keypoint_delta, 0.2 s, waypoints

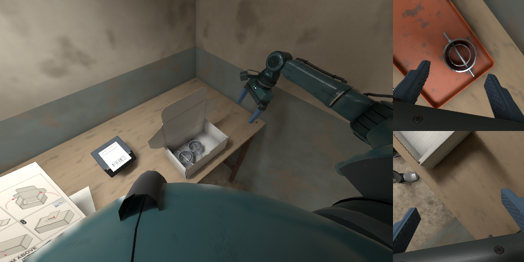R 202 454 476, -30 95 -7, -21 0 98, 110. L -716 505 172, -27 96 6, 21 0 98, 75. Base. Camera 614, 0 78 63, 100 0 0

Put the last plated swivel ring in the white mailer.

R500500500 L494523502 B500500500
